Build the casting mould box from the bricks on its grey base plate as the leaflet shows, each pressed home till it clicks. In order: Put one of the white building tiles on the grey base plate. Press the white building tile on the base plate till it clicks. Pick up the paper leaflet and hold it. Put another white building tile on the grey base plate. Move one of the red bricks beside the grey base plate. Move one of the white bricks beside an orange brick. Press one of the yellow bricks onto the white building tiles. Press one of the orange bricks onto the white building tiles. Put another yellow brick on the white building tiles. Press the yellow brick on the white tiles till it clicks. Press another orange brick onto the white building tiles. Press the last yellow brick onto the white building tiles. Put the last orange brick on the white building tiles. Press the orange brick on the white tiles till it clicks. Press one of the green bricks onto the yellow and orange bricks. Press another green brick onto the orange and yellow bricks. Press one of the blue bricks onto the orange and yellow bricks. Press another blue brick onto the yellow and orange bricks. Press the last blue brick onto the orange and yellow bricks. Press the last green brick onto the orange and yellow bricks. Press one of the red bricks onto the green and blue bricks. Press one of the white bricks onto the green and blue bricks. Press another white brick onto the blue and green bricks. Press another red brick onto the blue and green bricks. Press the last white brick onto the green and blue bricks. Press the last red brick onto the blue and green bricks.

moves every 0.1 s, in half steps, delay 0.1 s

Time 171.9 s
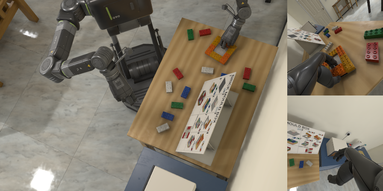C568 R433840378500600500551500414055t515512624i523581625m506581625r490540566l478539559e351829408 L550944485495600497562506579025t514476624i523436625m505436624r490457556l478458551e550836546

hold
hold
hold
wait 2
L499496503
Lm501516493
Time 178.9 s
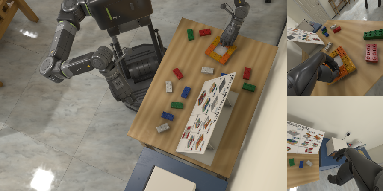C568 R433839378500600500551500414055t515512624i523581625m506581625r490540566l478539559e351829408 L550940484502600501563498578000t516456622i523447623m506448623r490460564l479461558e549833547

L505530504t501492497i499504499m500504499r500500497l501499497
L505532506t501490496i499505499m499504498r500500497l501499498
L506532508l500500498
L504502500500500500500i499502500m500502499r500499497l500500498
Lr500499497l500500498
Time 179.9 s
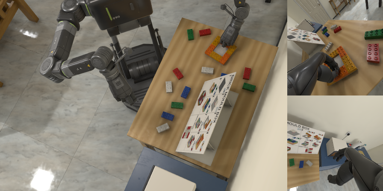C568 R433839378500600500551500414055t515512624i523581625m506581625r490540566l478539559e352829408 L550941484501600501563499578000t515456622i523449623m506449623r490459556l478459551e550834546

L498498501m499503499
L498498501t499508502i502493502m500494503r500501507l501502506
L497498504t499509503
L500498509502502499500m500495502
Lt500503501i501496502m500497501r500500502
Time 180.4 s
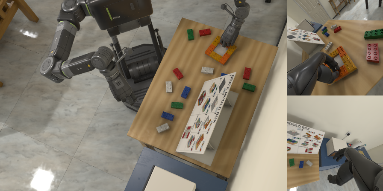C568 R433839378500600500551500414055t515512624i523581625m506581625r490540566l478539559e351829408 L551940484501600501563498578004t514463624i524444625m506444625r490459563l479460557e549833547

L498500505r500500502l500500502
Li500499501m501500500r500500502
Lr500500502l500500502
Lt501499500i499499500
L499502503502500499500t501505500i499493500m500495500r500501501
L498500501i499491500m500494500
L498496501i500491500
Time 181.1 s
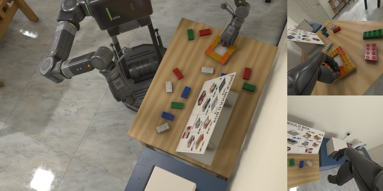C568 R433839378500600500551500414055t515512624i523581625m506581625r490540566l478539559e352829408 L551940485501600502563497577009t515465624i523442625m506441625r490460566l478461560e549833547

L497490499
L499484494i501501500
L500482478
L501486472i500503500
L501492479
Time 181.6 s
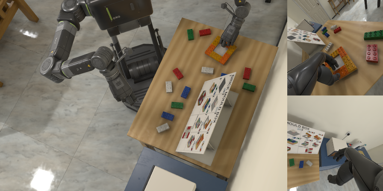C568 R433839378500600500551500414055t515512624i523581625m506581625r490540566l478539559e351829408 L551938482502600502563497577016t515468624i524437625m506437625r490460566l478461560e549833547

L499496494
hold
hold
hold
L498498496
L500496487495500498500
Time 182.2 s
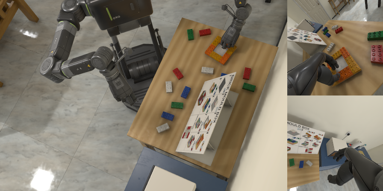C568 R433839378500600500551500414055t515512624i523581625m506581625r490540566l478539559e351829408 L551937481502600502563497577016t515468624i523438625m506437625r490460566l478461560e550833546

L503492471489500497500
L506486456483500493500
L509482439478500491500
L512478424473500487500
L517474412469498484500
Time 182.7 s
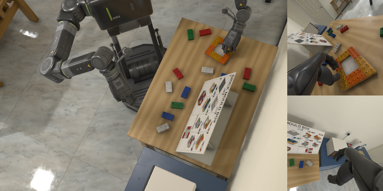C568 R433839378500600500551500414055t515512624i523581625m506581625r490540566l478539559e351829408 L554934468508599487563505577016t515468624i523438625m506437625r490460566l478461560e550835544

L520470404466496482500
L524466399465494480500
L528464398466490477500e507514469
L532464402467486475500
L539466410471482475500
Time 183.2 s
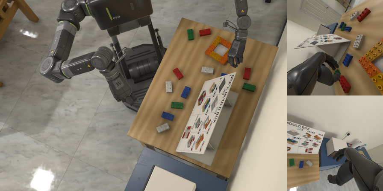C568 R433839378500600500551500414055t515512624i523581625m506581625r490540566l478539559e351829408 L563926441528587460560517578016t515468624i523438625m506437625r490460566l478461560e552839537

L541472422480478474500e505524470
L543476435487474475500
Re505502497 L542488456495472478500e500532482
L538498473502472483500e500518478
L541500488510472488500e499512480
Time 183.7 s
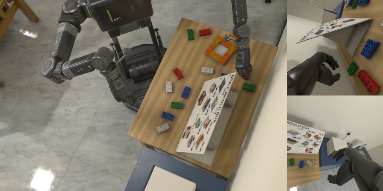C568 R433839378500600500551500414055t515512624i523581625m506581625r490540566l478539559e352829408 L575922427552576462545513588016t515468624i523438625m506437625r490460566l478461560e553845531

L531514504520472499500e488564504
L522522520524476508500e486572516
L520524539527474517500e483572524
L516528557532474526500e483560529
L504522563533480533500e484548526
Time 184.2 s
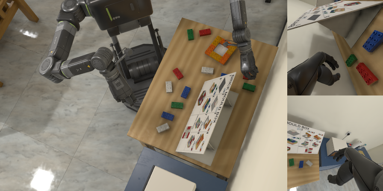C568 R433840377500600500551500414055t515512624i523581625m506581625r490540566l478539559e351828408 L580927432552584486526499596016t515468624i523438625m506437625r490460566l478461560e551856533

L487512554526492532500e488534520
L478502541517498529500e489526517
L474498541515502533500e488524520
L473492539510504533500e490518519
L471488535507506530500e490518516
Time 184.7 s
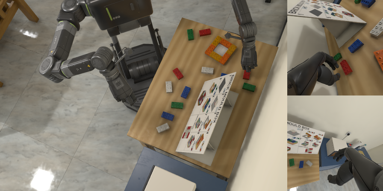C568 R433839378500600500551500414055t515512624i523581625m506581625r490540566l478539559e351828408 L574929444525597502526491596016t515468624i523438625m506437625r490460566l478461560e548863538

L472482533503508528500e491512518
L475480529501508524500e492510515
L479478524499508521500
L481480519498508519500
L486482516498506514500
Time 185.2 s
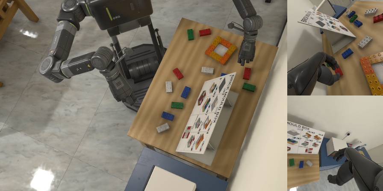C568 R433839378500600500551500414055t515512624i523581625m506581625r490540566l478539559e351828408 L568925451505600501534497594016t515468624i523438625m506437625r490460566l478461560e546865542

L490486512498504510500
L493490508498502505500
L495494503499502503500
hold
hold
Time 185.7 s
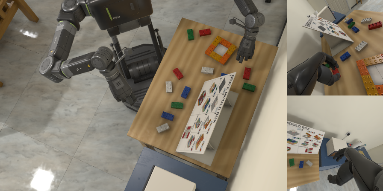C568 R433839378500600500551500414055t515512624i523581625m506581625r490540566l478539559e351828408 L566923453500600500537500593016t515468624i523438625m506437625r490460566l478461560e545866543

hold
L506510472t500506500i500495500m500495500
L514524445t500511500i500489500m500489500
L522530425e500546417
L521532419e484568405
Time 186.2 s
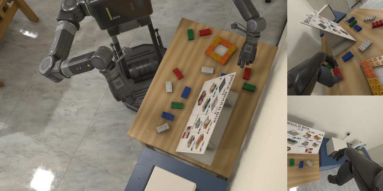C568 R433839378500600500551500414055t515512624i523581625m506581625r490540566l478539559e351828408 L569928444500600500537500593034t515477624i523429625m506428625r490460566l478461560e546870533

L519536411e479564389
L522540403
L522538408
L519530423499502498500
L511518452
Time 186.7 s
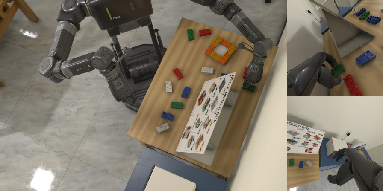C568 R433840377500600500551500414055t515512624i523581625m506581625r490540566l478539559e351828408 L575937421499600500538500593038t515479624i523427625m506426625r490460566l478461560e541880503

L504508478
hold
hold
hold
L497516504
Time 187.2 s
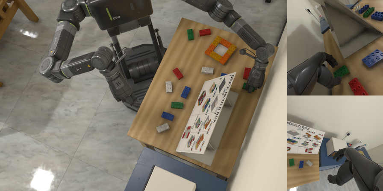C568 R433839378500600500551500414055t515512624i523581625m506581625r490540566l478539559e351828408 L576939418500600500538500593038t515479624i523427625m506426625r490460566l478461560e540880498

L497534504
L497536504
L496522502
L498510501
hold
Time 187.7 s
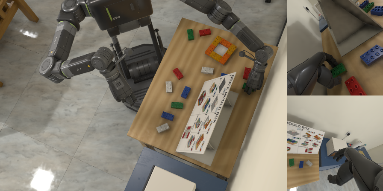C568 R433839378500600500551500414055t515512624i523581625m506581625r490540566l478539559e351828408 L576946419500600500538500593038t515479624i523427625m506426625r490460566l478461560e538882496

hold
L496496502
hold
hold
Lt500495500i500505500m500506500
Lt500490500i500511500m500511500
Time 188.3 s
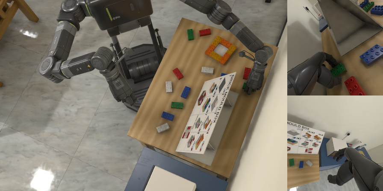C568 R433839378500600500551500414055t515512624i523581625m506581625r490540566l478539559e351828408 L576946419500600500538500593035t515478624i523428625m506428625r490460566l478461560e538882496

Lt500489500i500511500m500511500
Lt501492498i500503499m500503498r500500499
Lt502477493i499507497m499507496r500500497l501500498
L498494501t504465486i498514495m499514493
L498478501i498516494m499516493r500500497l501500497
